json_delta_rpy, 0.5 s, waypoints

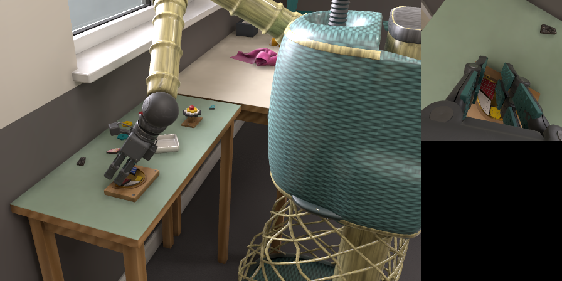R 533 321 56, 54 11 -84, 20 -98 0, 26. Camera -25 1136 680, 30 -82 -48, -94 -35 2

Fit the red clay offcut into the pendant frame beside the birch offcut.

{"arm": {"position": {"x": 0.9, "y": 2.0, "z": -4.7}, "rotation": {"roll": 0.4, "pitch": 0.0, "yaw": 0.1}, "grip": 0.19}}
